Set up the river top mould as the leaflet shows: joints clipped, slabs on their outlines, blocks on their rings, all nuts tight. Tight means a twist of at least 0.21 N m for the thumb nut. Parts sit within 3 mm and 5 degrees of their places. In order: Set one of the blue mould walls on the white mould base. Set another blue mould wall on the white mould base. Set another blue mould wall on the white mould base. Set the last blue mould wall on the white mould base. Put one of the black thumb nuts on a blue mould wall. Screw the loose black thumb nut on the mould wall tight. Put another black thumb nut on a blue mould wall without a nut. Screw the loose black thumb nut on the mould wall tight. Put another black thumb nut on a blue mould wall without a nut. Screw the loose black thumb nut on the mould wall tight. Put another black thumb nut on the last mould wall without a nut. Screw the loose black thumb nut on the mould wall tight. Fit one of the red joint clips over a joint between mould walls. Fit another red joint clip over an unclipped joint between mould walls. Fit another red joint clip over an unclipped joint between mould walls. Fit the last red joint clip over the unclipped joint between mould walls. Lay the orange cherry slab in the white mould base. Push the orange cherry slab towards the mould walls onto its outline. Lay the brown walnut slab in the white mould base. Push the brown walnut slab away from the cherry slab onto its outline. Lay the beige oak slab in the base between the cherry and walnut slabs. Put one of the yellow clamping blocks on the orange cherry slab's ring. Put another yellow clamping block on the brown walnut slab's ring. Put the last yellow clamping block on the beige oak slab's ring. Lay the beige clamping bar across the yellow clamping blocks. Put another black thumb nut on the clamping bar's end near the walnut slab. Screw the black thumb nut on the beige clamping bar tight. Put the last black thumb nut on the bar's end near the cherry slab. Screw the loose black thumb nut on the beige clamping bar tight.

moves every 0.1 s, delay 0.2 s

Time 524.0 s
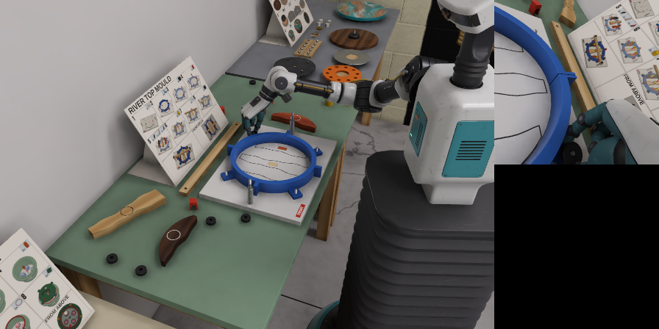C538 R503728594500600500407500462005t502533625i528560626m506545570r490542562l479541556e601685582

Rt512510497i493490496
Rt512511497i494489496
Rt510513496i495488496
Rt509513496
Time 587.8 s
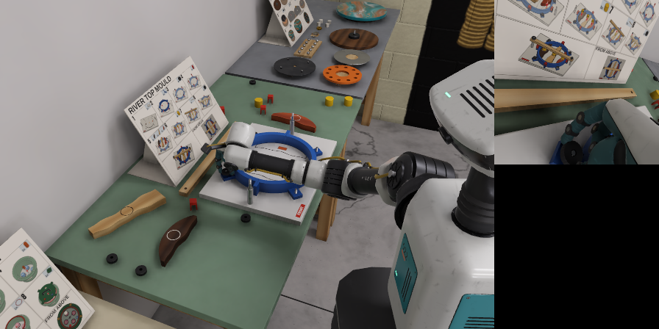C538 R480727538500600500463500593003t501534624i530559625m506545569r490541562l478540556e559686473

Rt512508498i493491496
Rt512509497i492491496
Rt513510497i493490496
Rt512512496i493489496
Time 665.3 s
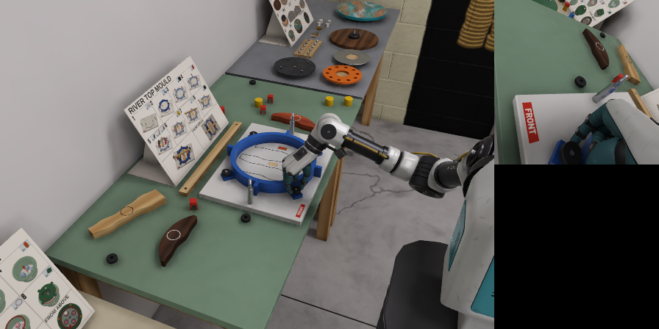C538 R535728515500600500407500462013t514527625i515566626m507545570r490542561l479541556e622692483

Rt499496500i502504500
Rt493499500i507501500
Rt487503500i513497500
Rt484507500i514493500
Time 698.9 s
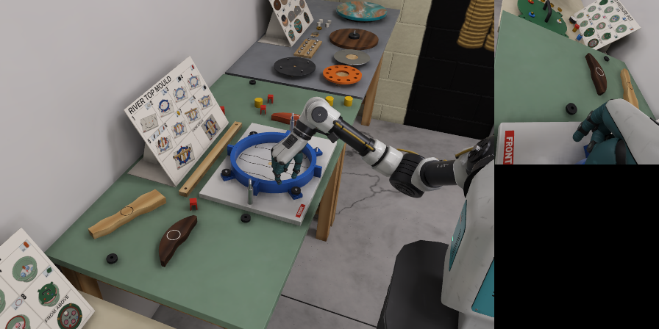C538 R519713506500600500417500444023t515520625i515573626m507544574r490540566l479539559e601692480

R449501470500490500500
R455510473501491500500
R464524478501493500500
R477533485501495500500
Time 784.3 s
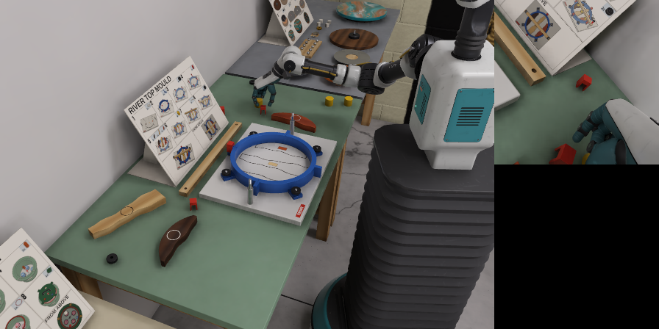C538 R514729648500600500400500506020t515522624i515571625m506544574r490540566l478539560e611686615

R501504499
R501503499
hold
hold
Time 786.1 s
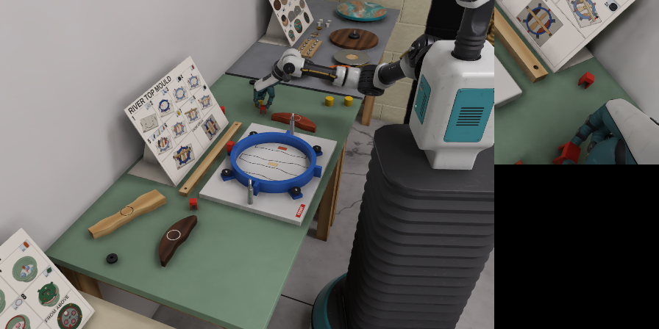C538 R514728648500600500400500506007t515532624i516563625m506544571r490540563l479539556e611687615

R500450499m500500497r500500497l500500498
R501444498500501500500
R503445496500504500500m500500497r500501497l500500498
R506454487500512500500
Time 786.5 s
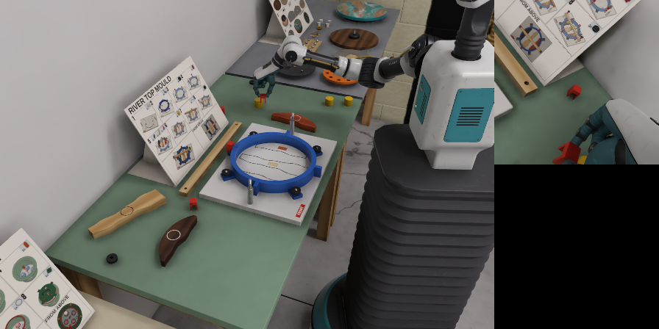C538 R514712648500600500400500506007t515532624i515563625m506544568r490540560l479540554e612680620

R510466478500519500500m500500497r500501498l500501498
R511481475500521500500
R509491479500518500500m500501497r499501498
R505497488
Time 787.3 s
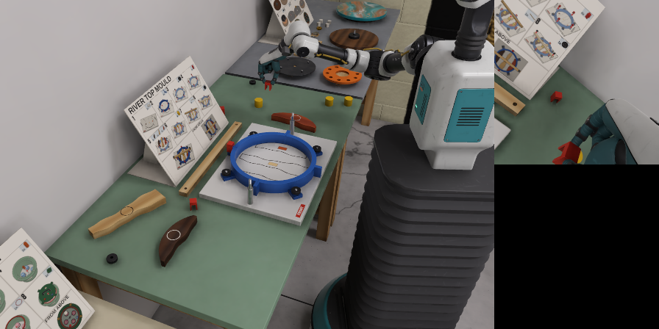C538 R518698638500600500407500536007t515532624i515563625m507545563r490542556l478542551e617677623

hold
hold
R500499498
hold
R500499498
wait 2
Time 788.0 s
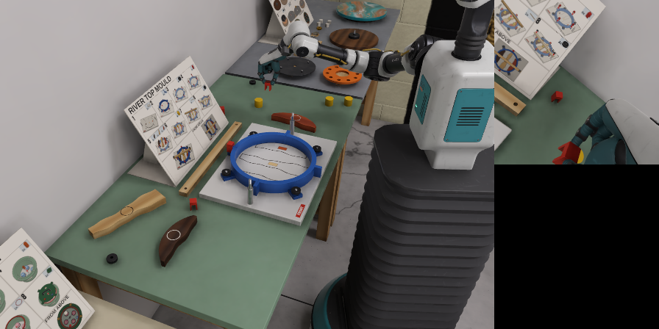C538 R518699638500600500407500536007t515532624i515563625m507545563r490542556l478542551e617677622

B496501504
B486503514
B471505528
B457507540
R507494498501500501500 B447508549
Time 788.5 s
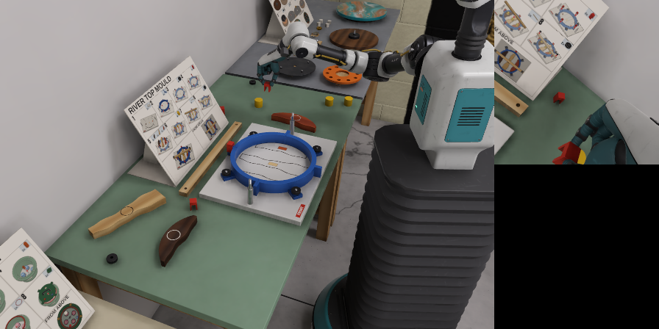C538 R517699632501600500405501532007t515532624i515563625m507545563r490542556l478542551e618677621

B442508554
R501499500 B442508554
B449508547
B461506537
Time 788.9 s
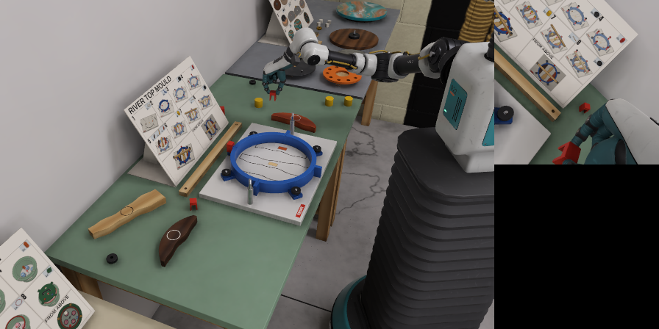C538 R525698609500600501402500517007t515532624i515563625m507545563r490542556l478542551e625677614

B475504525
hold
hold
R495500498 B500500500
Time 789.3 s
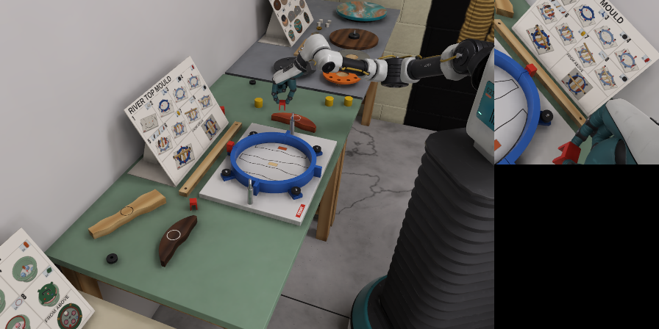C538 R529698599500600500400500510007t515532624i515563625m507545563r490542556l478542551e627678609

R488498501500502500500
R481496505501504501500
R466497508500506501500
R457499509501507500500
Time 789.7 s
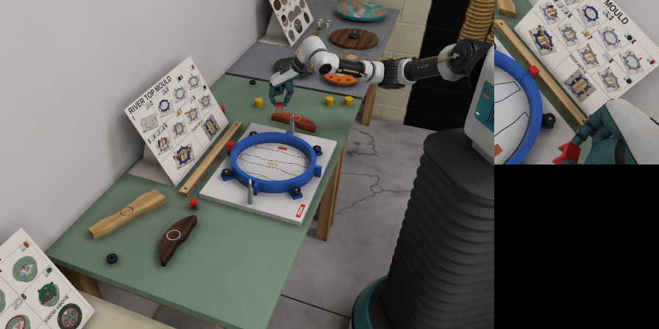C538 R525699599500600500401500511007t515532624i515563625m507545563r490542556l478542551e622681604

R463500503501510500500
R481500495501513500500t501518494i503481493r499501500
R511499488501513501500
R536498482501510501500
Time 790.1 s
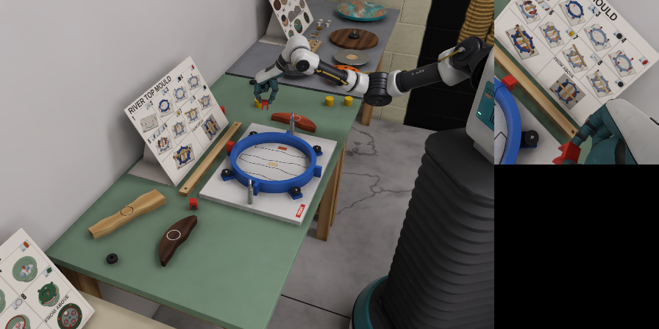C538 R511699602500600500403500522007t515532624i515563625m507545563r490542556l478542551e607684587

R550501479501507501500
R550507478500506500500
R539520482500505500500
R527531486
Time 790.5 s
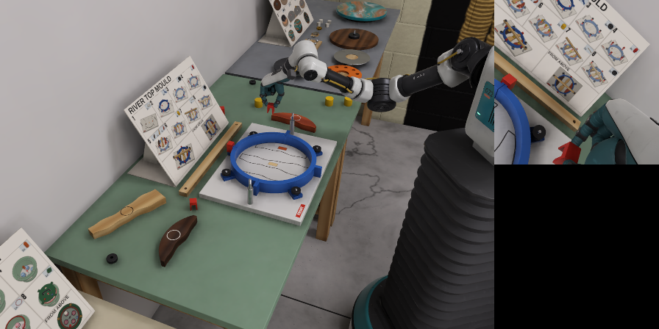C538 R526700594499600501407498536007t515532624i515563625m507545563r490543556l478542551e621690594

R515534492500502499500
R507528496
R502516498
hold
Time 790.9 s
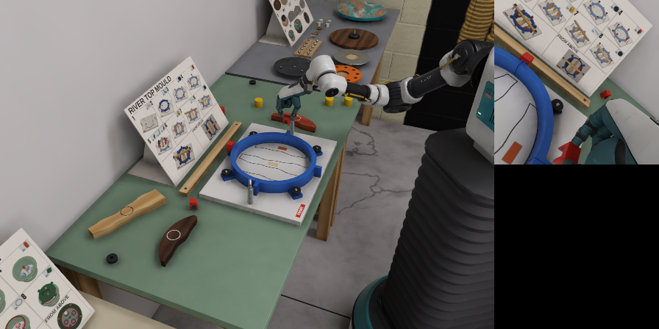C538 R533712590499600501408499539007t515532624i515563625m507545563r490543556l478542551e630696594

R500499499
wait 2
R502500499
R503502499
R504503500500501501500
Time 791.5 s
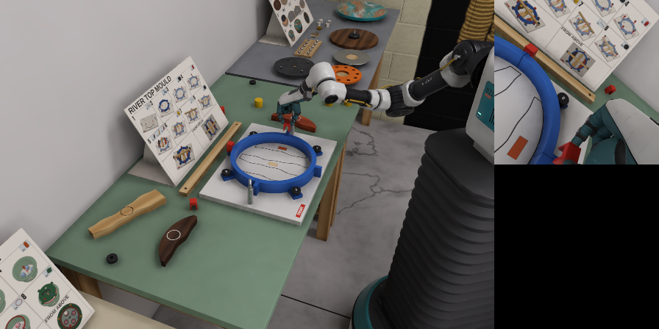C538 R533714590499600501408499539007t515532624i515563625m507545563r490543556l478542551e631696593

R503503500
R502504499
R501505499
R501505499
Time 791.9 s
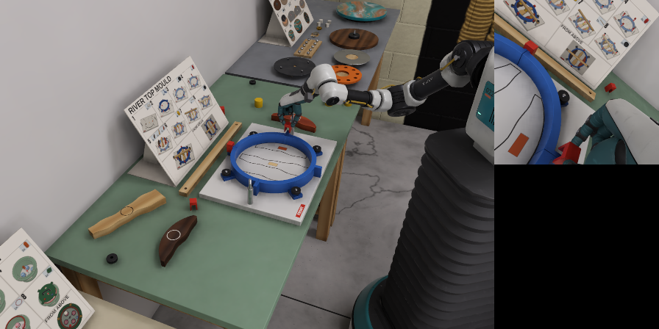C538 R534716591498600501408498540007t515532624i515563625m507545563r490543556l478542551e632697594

R501505499
R501505499
R501505499
R500504499
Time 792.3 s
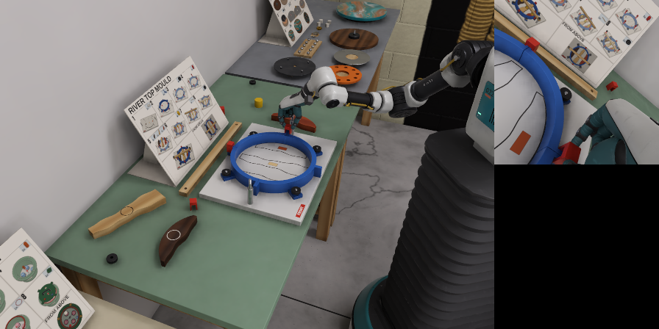C538 R535719591499600501408498540007t515532624i515563625m507545563r490543556l478542551e633698593

R500504499
R500504499
R501505499
R501505499
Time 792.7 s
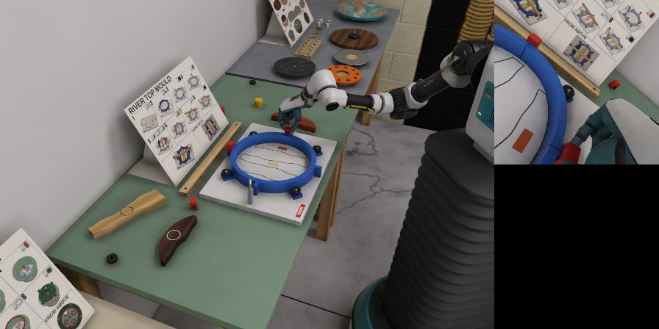C538 R534721591499600501408498540007t515532624i515563625m507545563r490543556l478542551e634699592

R502506499
hold
hold
R501504499t501514496i502485496
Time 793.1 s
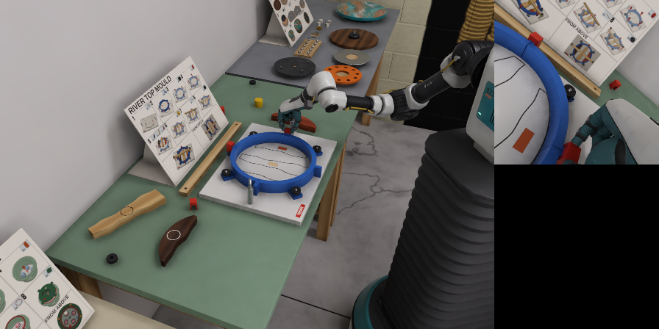C538 R534722591498600502408497539007t515532624i515563625m507545563r490543556l478542551e634699592

Rt500505499i501495499
R501503499t500499500i500501500
R502502499t500497500i500503500
R502497499t500495500i500505500
R502492499498501499500t501494500i500506500m500499505r500499502l500498504
R501485500498501499500i500504500m500499506r500498506
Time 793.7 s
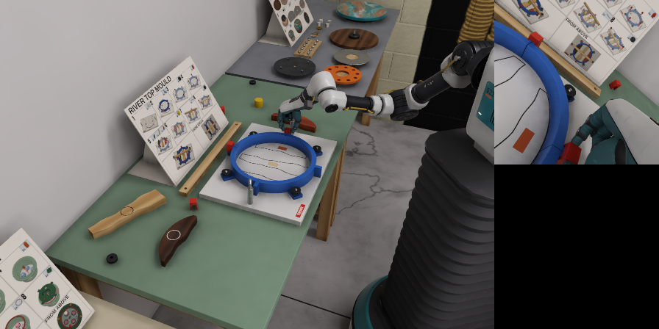C538 R534722591499600502408498539011t514529624i515565625m507545562r490543556l478542551e634699592

R501481499498500499500m500500506r500499504l501498506
R500485499m500500506
Rm500499505r500500502l500500503
Rl500500502
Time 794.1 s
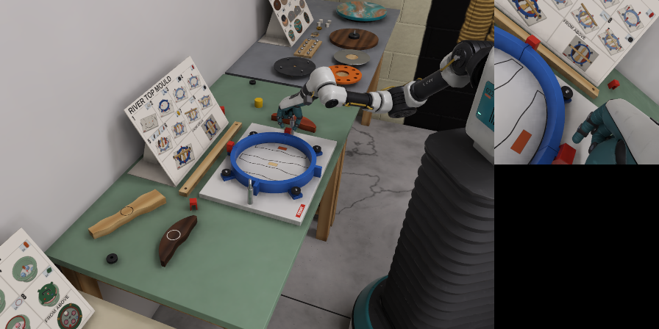C538 R535717591500600500408500540018t515524624i515570625m507544569r490541561l478539556e632696594

Rm500500502r500500502
Rr500500502l501500501
R501492499r500500502l501500501
R501480500r500500502
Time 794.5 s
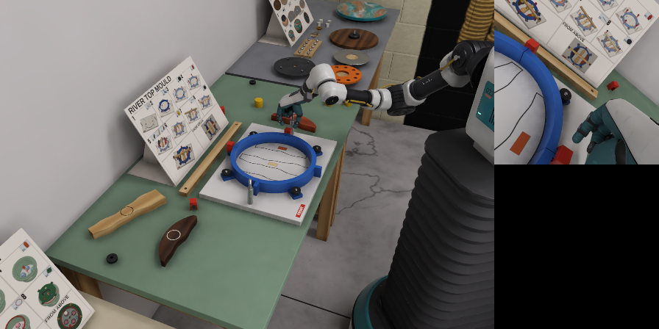C538 R534716591500600499408501540018t515524624i515570625m507544573r490541563l478539559e632696595

R498470507
R495465518r500499501
R493471526
R492482528r500499501
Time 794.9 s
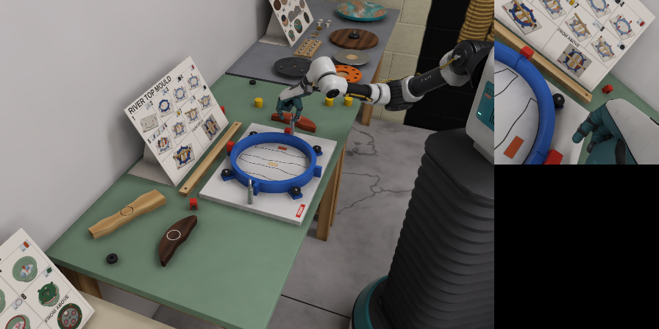C538 R534707594500600500408500540018t515524624i515570625m507544574r490541565l479539559e629690600

R494492521
hold
R500498501
hold
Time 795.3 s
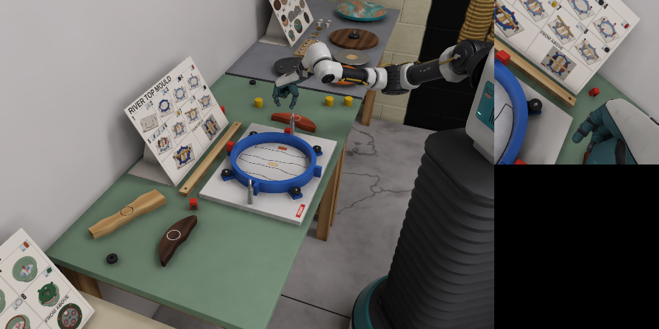C538 R531703602501600499408501540018t515524624i515570625m507544574r490540566l479539559e629682607

hold
hold
B500495503
B501487508
B501479514
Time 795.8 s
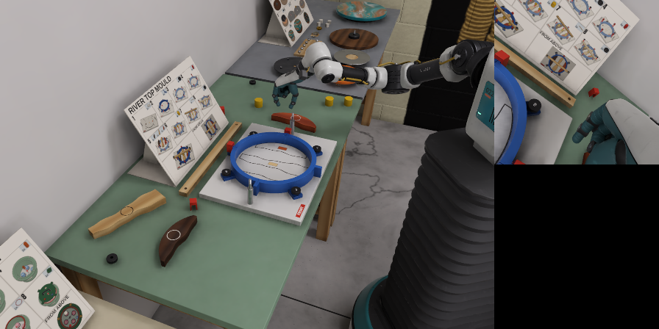C538 R531703602500600500408501540018t515524624i515570625m507544574r490540566l479539559e628682607

B502470520
B502463525
B503457528
B503454530
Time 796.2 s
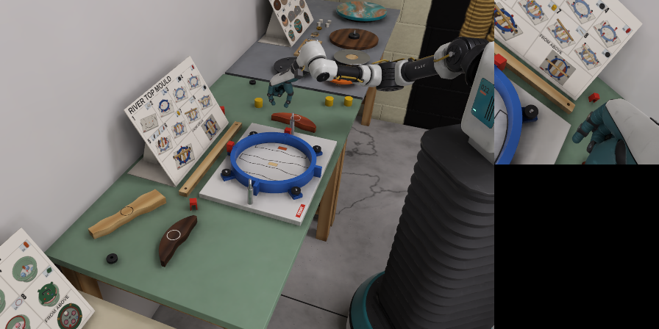C538 R524703605500600500406500535018t515524624i515570625m507544574r490540566l479539559e619682616

B503450533
B503451533
B503452532
B503456529
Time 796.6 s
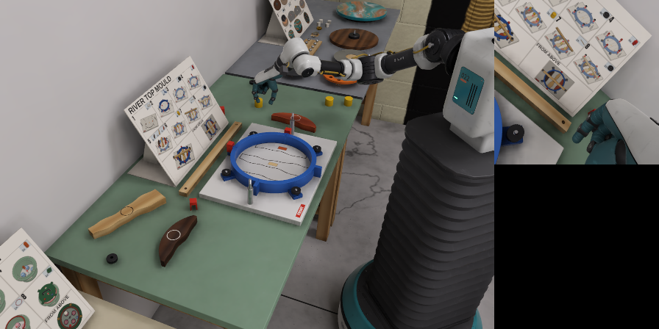C538 R509703611500600500404501527018t515524624i515570625m507544574r490540566l479539559e603682630

B503460526
B502466523
B501474517
B501483511
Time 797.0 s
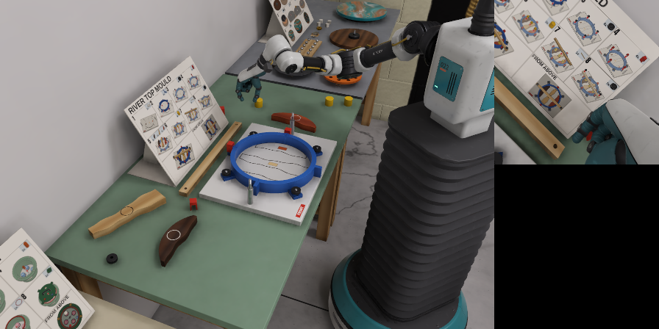C538 R494703614501600500402501518018t515524624i515570625m507544574r490540566l479539559e588682640

B501492505
hold
hold
hold
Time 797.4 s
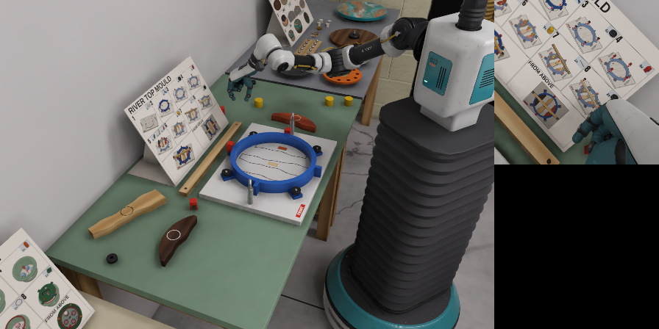C538 R491703615501600500401501516018t515524624i515570625m507544574r490540566l479539559e584683643

hold
hold
hold
hold
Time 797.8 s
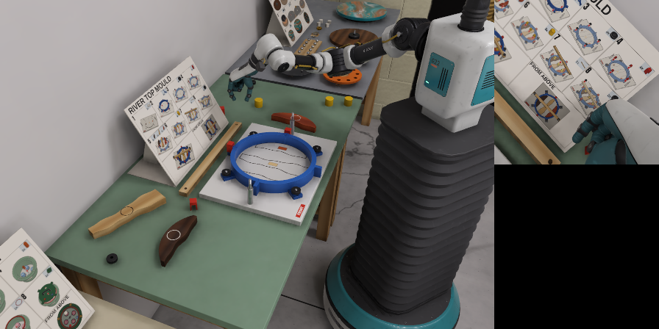C538 R491703614500600500401501516018t515524624i515570625m507544574r490540566l479539559e584682643

hold
R495498508500497500500
R488498520500494500500
R480499533500491500500
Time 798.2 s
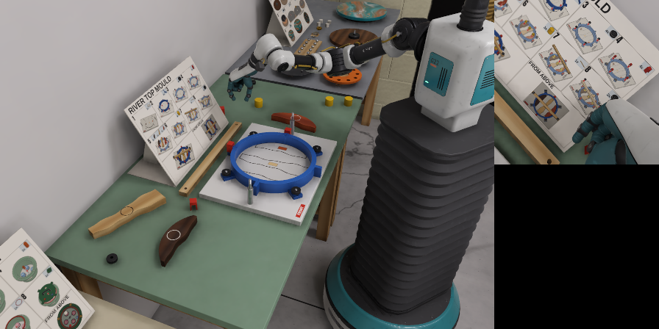C538 R490703615501600500401501515018t515524624i515570625m507544574r490540566l479539559e584681644

R476499540500489501500
R473498544500487501500
R473499544500487501500
R475509541500488501500
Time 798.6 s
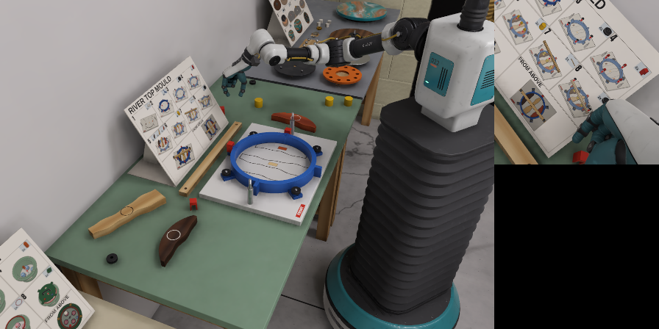C538 R483703628501600500400501503018t515524624i515570625m507544574r490540566l479539559e582672649

R479521535500489501500
R486534524500492501500
R493541511
R499538502501499501500
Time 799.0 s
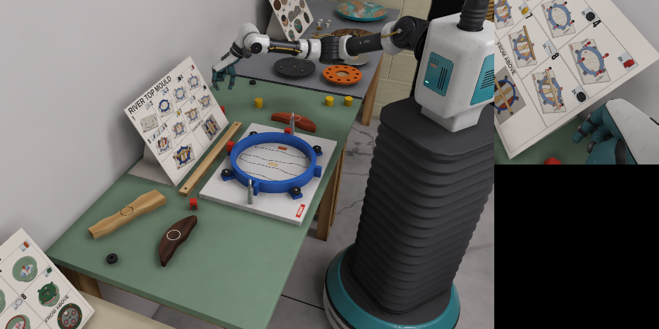C538 R473708644501600499401501487018t515524624i515570625m507544574r490540566l479539559e575673642

R501528499
R502515499
hold
hold
